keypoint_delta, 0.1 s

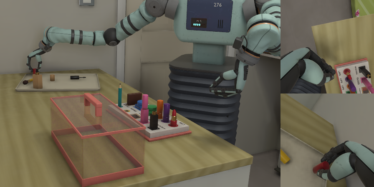R -510 355 1635, 0 100 0, -99 0 15, 16, tips 13 24 105, 20 53 106, 6 54 105. L 215 238 915, -79 47 40, -42 -88 21, 0, tips 10 -34 103, 18 -38 104, 3 -42 105. Base. Camera 1195, 1 27 96, 100 -4 0

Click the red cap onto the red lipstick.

R500500500495500501504500499t500504498i500499499m500499499 L500500500500500500500500500t501498499i501498500m500501499 B500500500
